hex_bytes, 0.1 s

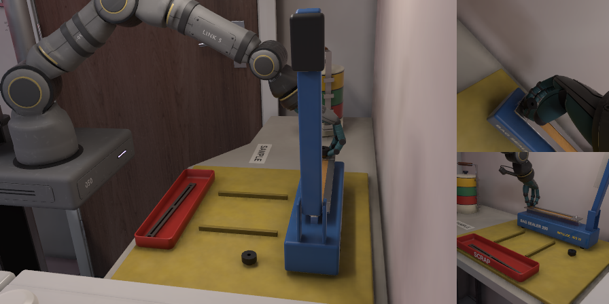R 166 380 888, -2 100 1, 97 2 -22, 15, tips 9 27 103, 20 53 104, 4 56 104. Base. Camera 491, -3 39 92, 100 7 0

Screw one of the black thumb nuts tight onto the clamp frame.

8028017F57F1805A8BFCB7FC7CA84C80682882280281F816800800800
